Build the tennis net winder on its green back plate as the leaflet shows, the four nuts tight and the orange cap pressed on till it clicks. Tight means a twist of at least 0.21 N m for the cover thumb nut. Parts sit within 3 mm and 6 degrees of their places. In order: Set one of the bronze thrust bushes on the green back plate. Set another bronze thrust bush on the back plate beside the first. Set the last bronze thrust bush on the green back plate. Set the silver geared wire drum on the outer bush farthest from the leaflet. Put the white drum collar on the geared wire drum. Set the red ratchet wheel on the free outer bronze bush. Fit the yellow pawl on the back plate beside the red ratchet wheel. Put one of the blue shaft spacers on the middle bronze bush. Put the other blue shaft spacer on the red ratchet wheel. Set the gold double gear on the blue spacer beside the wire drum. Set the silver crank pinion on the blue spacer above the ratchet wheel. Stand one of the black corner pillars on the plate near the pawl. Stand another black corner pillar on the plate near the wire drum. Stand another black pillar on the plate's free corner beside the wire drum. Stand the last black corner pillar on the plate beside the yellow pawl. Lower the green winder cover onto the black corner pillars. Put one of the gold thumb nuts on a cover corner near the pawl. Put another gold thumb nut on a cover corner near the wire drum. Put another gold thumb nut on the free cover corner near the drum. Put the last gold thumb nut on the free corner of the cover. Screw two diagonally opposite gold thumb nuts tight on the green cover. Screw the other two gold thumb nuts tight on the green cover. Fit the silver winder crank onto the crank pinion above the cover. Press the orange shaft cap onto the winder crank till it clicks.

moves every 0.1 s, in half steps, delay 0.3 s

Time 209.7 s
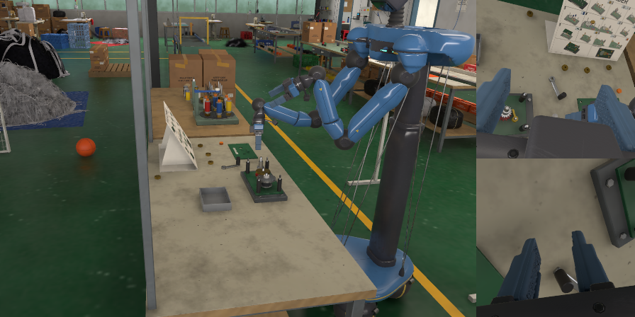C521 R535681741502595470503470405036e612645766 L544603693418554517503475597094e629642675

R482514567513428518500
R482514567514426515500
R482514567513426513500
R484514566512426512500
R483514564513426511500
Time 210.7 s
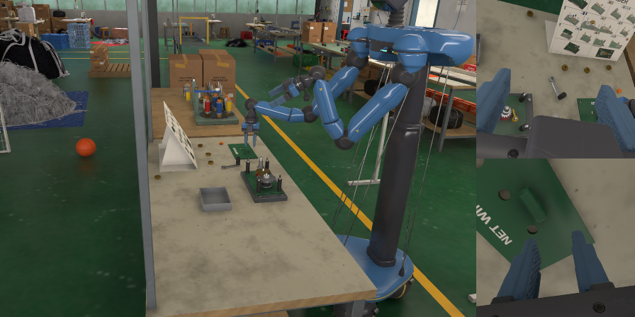C521 R526690778501600494599499490036e605640775 L544603693418554517503475597094e629642675

R498502513504484502500
R499500503
hold
hold
hold
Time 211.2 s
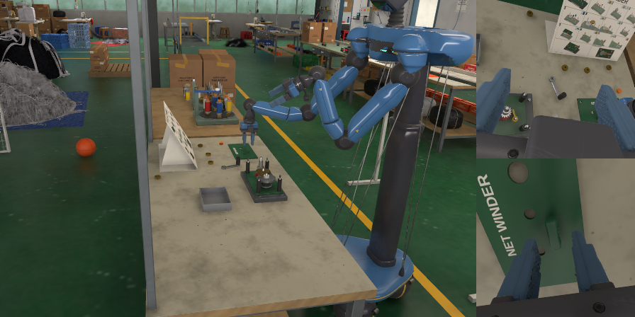C521 R524692786500600500598500521036e603639777 L544603693418554517503475597094e629642675

hold
R498512501500500500494
R498526501
R498534501500502500500
R498536501
R498530501
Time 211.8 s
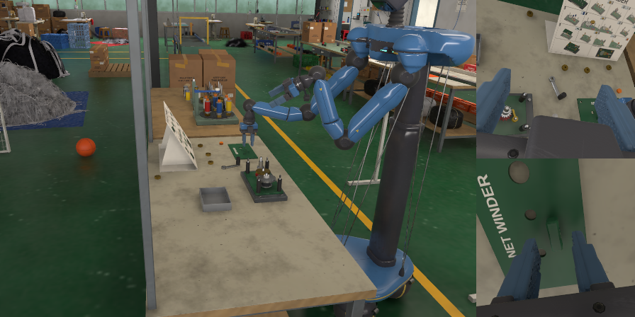C521 R524693786500600500598500521036e603638777 L544603693418554517503475597094e629642675

R500522500
hold
R500502500
R500500500500500500470
hold
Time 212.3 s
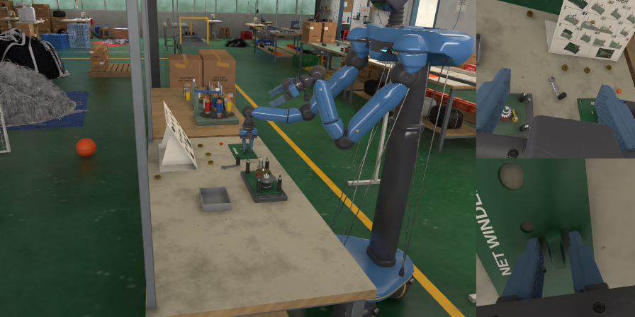C521 R523701786500600500598500520030e603638777 L544603693418554517503475597094e629642675

hold
hold
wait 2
R499482498 L502496480500496500500
R499462494 L505494457499490498500
R489442474499500503500 L508490432501486497500
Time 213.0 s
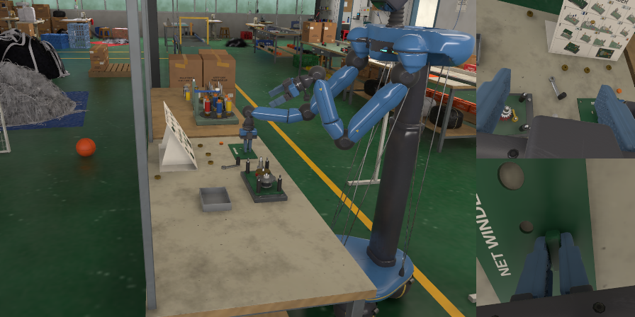C521 R523702786500600500598500520014e603638777 L544603693418554517503475597094e629642675

R483434452500500504500 L511486411501482497500
R476436430500502504500 L515484397499478498500
R473446418499502505500 L513484391500476500500
R474452411499500505500 L512484389500476500500
R477454409499500505500 L512484392498476501500
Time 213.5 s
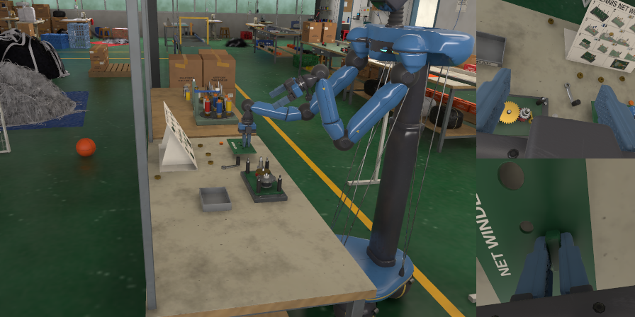C521 R520690779499600500598501519014e601637775 L545601676417556507491475596094e627641670

R484454409499500505500 L512484404499478503500
R490454407499500505500 L512486416499482503500
R494456405499500505500 L510488435499486503500
R498460405499500505500 L508492455499490503500
R503462405 L505496478500494500500
